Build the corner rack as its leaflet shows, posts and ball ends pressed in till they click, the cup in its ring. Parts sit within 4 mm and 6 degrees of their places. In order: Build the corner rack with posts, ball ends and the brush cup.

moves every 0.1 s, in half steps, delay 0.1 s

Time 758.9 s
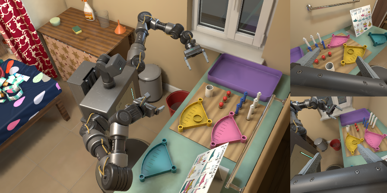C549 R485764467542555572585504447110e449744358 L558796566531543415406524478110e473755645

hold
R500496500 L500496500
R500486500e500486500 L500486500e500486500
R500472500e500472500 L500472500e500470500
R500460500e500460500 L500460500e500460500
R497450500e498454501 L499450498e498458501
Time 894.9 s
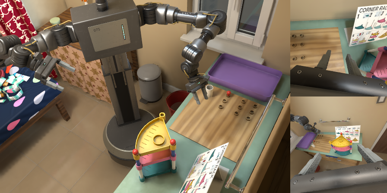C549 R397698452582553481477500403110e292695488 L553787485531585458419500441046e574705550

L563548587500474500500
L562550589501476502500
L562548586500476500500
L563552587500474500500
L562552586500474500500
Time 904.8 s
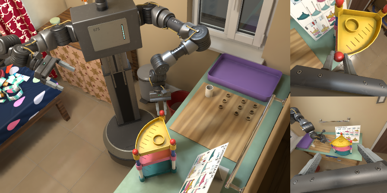C549 R396698452582553481477500403110e292695488 L495786464504584446400500493027e547704515

L502500499
hold
hold
hold
hold
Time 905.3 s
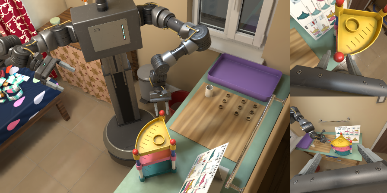C549 R397698452582553481477500403110e292695488 L495787464504585447400500493046e547702515

hold
L500500500
hold
hold
L500480503
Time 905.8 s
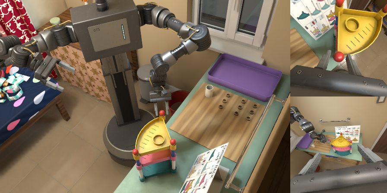C549 R397698452582553481477500403110e292695488 L495786464504585447400500493046e547702515

L503458505
L518438512500496500500
L538432523502490499500
L568444531500486500500
L591468536500482500500
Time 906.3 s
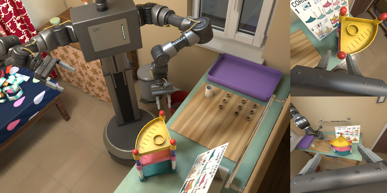C549 R397698452582553481477500403110e292695488 L500774467506585448401500489046e549694518

L606498541501478502500e566498574
L606520541500478500500e558512569
L600538542502476499500
L591546546502474499500
L587552551500472500500
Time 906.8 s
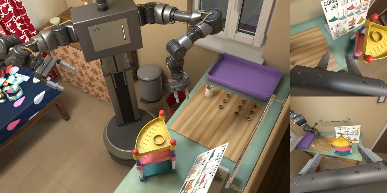C549 R397698452582553481477500403110e292695488 L526777478516585450405500469046e565694536

L582556558500472500500
L579558564500470500500
L574558568500470500500e526530555
L568558572500470500500e524530552
Re498500501 L563556576500468500522e521530554
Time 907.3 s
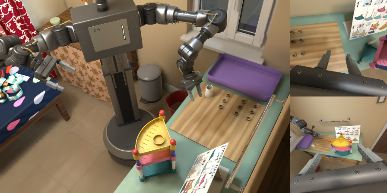C549 R397698452582553481477500403110e292695488 L547791494528585456416500446046e574704551

L556554580500468500500e518532558
R500498500499500498500 L552552585500468497500
L549554595502468499500
L545550593500470500500
L542548595500472500500
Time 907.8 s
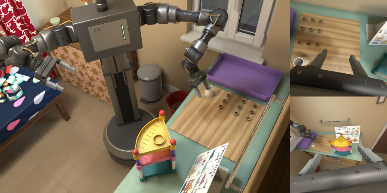C549 R397698452583553481477500403110e292695489 L561805516539585466435500424068e579712566

L540548599500472500500
L535546600500472500500
L530546599500474500500
L529548601500476500500
L527552598500478500500
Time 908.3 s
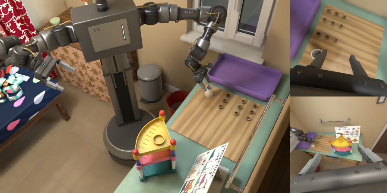C549 R397698452583553481477500403110e292695489 L570818541547585477455500410068e581718586

L526560589500480500500
L525568578500482500500
L523566550500488500500
L516560523498492501500e496528491
L509544506e495526493
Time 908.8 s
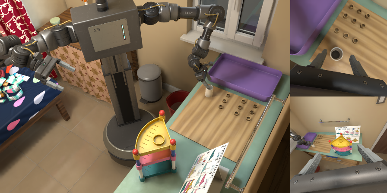C549 R397698452583553480477500403110e292695489 L577834560550585485470501405068e580721597

L503526500
hold
hold
hold
L500500500
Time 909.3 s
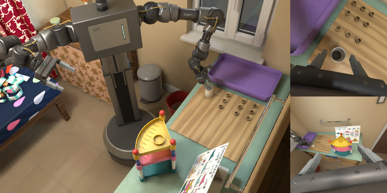C549 R397698452583553481477500403110e292695489 L577839561550585485471500404068e579725596

hold
L502510499
L506526498
L508542497
L509550496
L508546494
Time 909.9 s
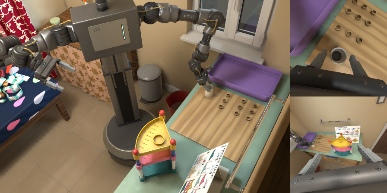C549 R397698452583553480477500403110e292695489 L578844560550585485471500404068e579729593

L506534498
L503518500
hold
L500500500
hold
